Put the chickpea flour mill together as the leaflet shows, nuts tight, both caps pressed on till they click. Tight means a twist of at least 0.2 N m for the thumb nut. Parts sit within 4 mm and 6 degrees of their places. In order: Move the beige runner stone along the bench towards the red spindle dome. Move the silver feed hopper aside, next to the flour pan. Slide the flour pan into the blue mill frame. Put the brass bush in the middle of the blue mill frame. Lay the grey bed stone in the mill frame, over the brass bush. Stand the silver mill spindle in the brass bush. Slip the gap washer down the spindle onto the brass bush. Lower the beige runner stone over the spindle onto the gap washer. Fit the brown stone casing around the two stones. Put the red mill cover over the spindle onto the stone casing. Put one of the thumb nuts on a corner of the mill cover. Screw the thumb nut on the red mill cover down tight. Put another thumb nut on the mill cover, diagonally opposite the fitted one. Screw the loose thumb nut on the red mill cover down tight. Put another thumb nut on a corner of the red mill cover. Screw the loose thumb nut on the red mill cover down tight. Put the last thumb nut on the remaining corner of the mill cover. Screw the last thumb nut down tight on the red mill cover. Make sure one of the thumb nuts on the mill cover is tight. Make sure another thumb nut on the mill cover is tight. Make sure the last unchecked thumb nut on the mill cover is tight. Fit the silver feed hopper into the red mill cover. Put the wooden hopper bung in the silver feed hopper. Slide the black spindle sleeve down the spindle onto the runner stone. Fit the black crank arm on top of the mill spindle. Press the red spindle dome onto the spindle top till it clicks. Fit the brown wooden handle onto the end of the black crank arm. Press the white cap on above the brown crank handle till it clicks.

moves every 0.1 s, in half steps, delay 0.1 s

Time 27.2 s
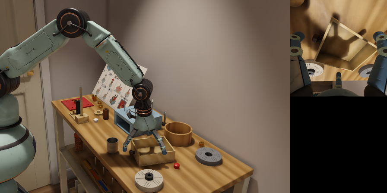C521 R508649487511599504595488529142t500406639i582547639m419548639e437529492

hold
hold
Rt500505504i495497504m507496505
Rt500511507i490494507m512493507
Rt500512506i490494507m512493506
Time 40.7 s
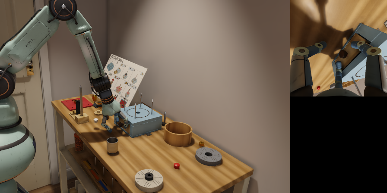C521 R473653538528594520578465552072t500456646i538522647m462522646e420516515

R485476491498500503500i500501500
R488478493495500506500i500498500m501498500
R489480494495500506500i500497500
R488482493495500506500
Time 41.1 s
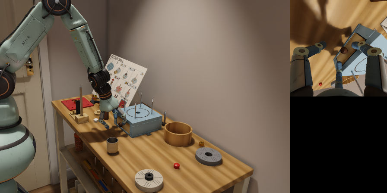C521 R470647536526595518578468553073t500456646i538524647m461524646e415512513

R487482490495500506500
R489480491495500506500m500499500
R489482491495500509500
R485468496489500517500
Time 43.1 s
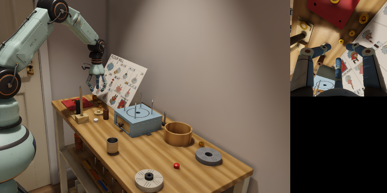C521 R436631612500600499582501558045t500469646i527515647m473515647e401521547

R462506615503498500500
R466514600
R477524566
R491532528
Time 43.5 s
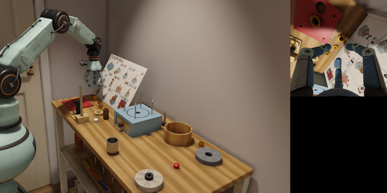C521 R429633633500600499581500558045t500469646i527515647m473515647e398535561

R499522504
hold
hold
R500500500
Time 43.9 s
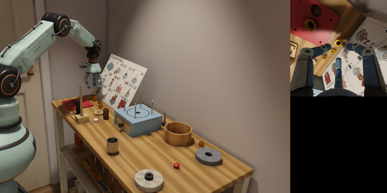C521 R428637637500600500581500558045t500469646i527515647m473515647e398539564

hold
hold
R501514498
R502528497
R504542498
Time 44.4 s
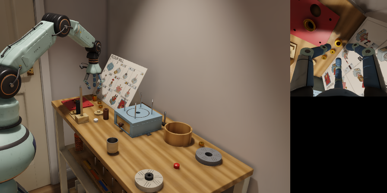C521 R428638637500600500581500558045t500469646i527515647m473515647e398539564

R503548500
R501550498
R500546500
R500538500
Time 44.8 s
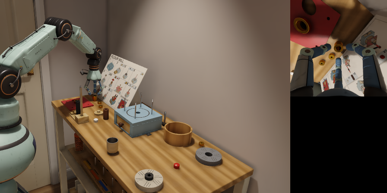C521 R429649636500600500581500558045t500469646i527515647m473515647e399544566

R500530500
R500516500
hold
hold
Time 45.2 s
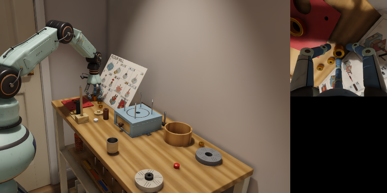C521 R429654636500600500581500558045t500469646i527515647m473515647e400547567

R500500500t500505500i495497500m506497500
Rt500512500i489494500m511494500
Rt500512500m511494500
Rt500512500i489494500m511494500
Rt500501499i497498498m503498498
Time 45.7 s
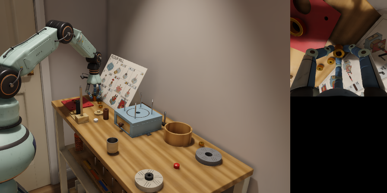C521 R429654636500600500581500558027t500479647i519511647m482511648e400547567

Rt500505496i491494494m509494494
Rt500510493i485491490m515491490
Rt500512494
hold
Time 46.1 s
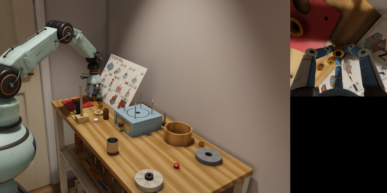C521 R429655636500600500581500558024t500479646i518510646m483509646e400547567

hold
R500482500
R500458500
R500424500
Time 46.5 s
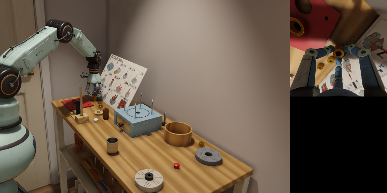C521 R429652636500600500581500558024t500479646i518510646m483509646e400547567

R500396500
R504376495
R511376486
R535398461
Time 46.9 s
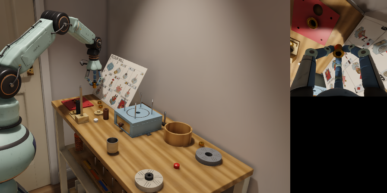C521 R429629636501600500581499558024t500479646i518510646m483510646e398536562

R560428435
R576462415
R583486405
R585498404
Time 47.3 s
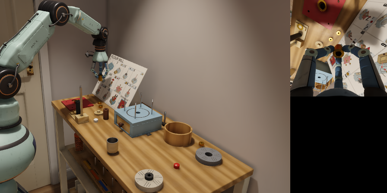C521 R443616620500600500581499558024t500479646i518510646m483510646e401525551

R586500402
R586502402497502500500
R586500402
R586500402498502499500m513491493
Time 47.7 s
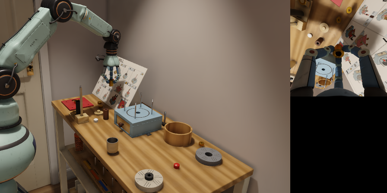C521 R461616599500600500582500558024t500479646i518510646m483510646e407520540

R585500404
R585500404
R586500402
R586502402500502500500
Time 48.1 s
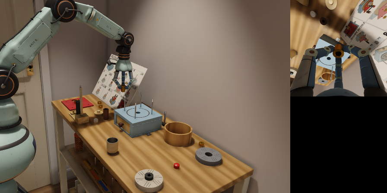C521 R479616577500600500582500557024t500479646i518510646m483509646e414519531

R583508405
R572530419
R556556437
R530558465
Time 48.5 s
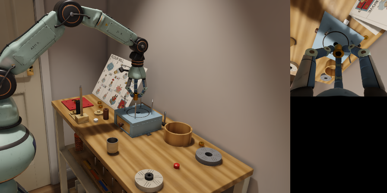C521 R496621558499600500582500557024t500479646i518510646m483509646e423523523

R510544487
R501524498
hold
hold
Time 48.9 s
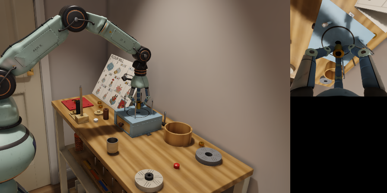C521 R498629555500600500582500557024t500479646i518510646m483509646e428527523

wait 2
R498502499
R498504499
R500508500
R500510500
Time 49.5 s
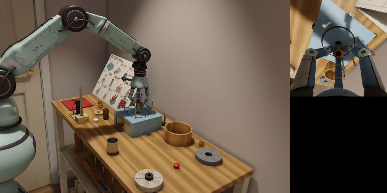C521 R498630555500600500582500557024t500479646i518510646m483509646e428527523

R498510499497500500500i487492493m513491493
R498510499
R500512500
R500512500
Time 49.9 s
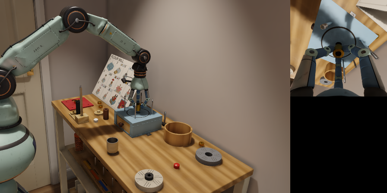C521 R498632555500600499583501556024t500479646i518509646m483509646e429528524

R498510499
R498510499
R500510500
R500510500
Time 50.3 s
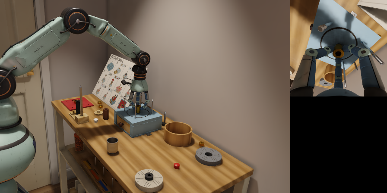C521 R498634555500600499583501557024t500479646i518509646m483509646e429529524

R500510500
R500512500
R500510500
R500508500
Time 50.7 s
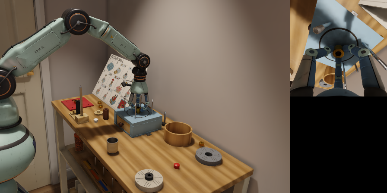C521 R498637555500600499583501556024t500479646i518509646m483509646e430530524

R500506500
R500504500
hold
hold
Rt500507497i492495496m507495496
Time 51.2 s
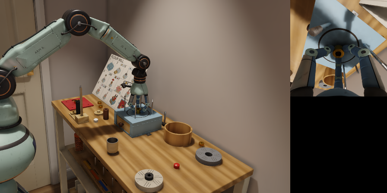C521 R498638555500600499583501557025t500478646i519510646m483509646e431531524

Rt500501500i499500500m501499500
Rt500498500i502501500m498501500
Rt500496500i503502500m497502500
Rt500492500i507504500m491505500
Rt500491500i507505500m491505500
Rt500495500m494504500
hold
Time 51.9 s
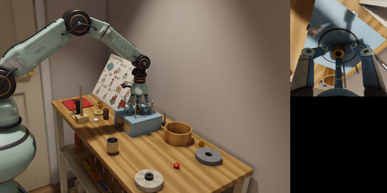C521 R498638555500600499583501557041t500470646i524513646m475514646e431531524

hold
hold
R500486500
R500468500
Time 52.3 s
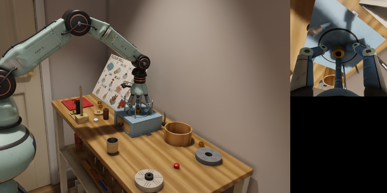C521 R498638555500600499583501557046t500469646i527515646m473515646e431531524

R500440500
R500416500
R500396500
R500388500
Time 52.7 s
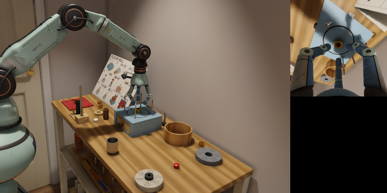C521 R498623555500600499582500557046t500469646i527515646m473515646e427526523

R500384500
R500388500502500501500
R500388500
R500388500
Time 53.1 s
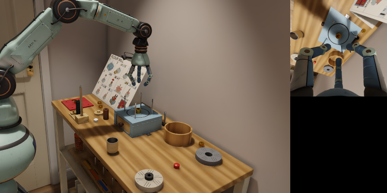C521 R498598555500600500582500557046t500469646i527515646m473515646e421519520

R500394500
R500406500
R500432500500500500500
R502458501
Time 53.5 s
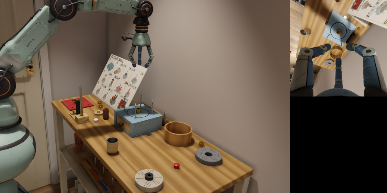C521 R498578555500600500582500557046t500469646i527515646m473515646e419516518

R502480501
hold
hold
hold
hold
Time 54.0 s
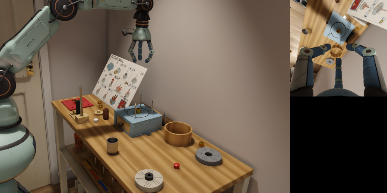C521 R498572555500600500582500557046t500469646i527515646m473515646e419516518

B501498500
B504494500
B508488500
B511481500
B515475500
